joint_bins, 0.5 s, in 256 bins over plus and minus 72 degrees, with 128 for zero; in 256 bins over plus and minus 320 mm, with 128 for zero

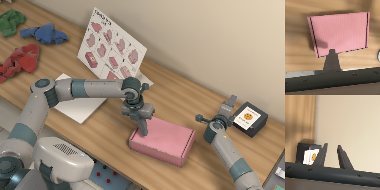R joints 67 38 -79 88 1 -49 -4, 897 -243 181, 96 2 -29, 29 -11 95, 35. L joints 79 26 -80 97 83 -85 74, 621 40 126, 2 -20 -98, 8 -98 20, 0. Torso joints 768. Base. Camera -335 -474 1581, 58 32 -75, 46 -89 -2

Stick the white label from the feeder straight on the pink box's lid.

127 127 126 131 138 104 126 70 128 128 128 128 128 128 128 0 128 128 128 128
